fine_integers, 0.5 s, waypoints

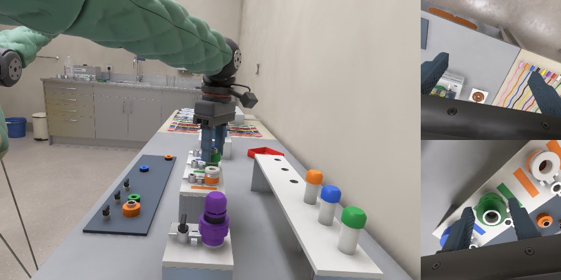R 793 -230 153, 0 0 -100, -61 -80 0, 48. L 557 416 368, 0 0 -100, 0 100 0, 110. Base. Camera 701 -783 335, 15 95 -26, 99 -13 7
79318,-23016,15254,29725,-10022,-3,4757,55653,41610,36805,-1,-31405,10,11000,0,0,0

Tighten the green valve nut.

79333,-23045,15273,30669,6486,-12,4757,55680,41620,36779,0,-31395,15,11000,2,-3,0
